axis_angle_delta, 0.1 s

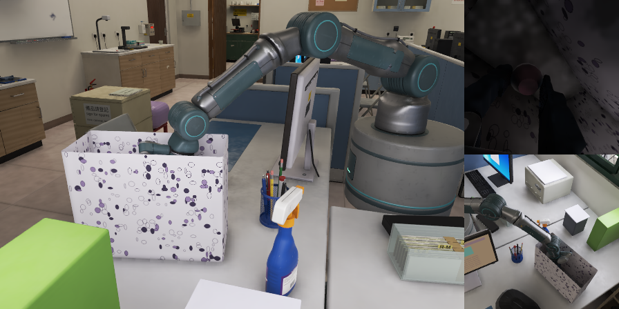R 626 515 82, 24 11 -97, 67 70 25, 52. Camera 272 1189 543, 25 -89 -37, -96 -27 1

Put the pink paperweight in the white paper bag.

position: 0.3 0.1 -2.3; rotation: -0.31 -0.17 0.94 0.4; gripper: 4.2
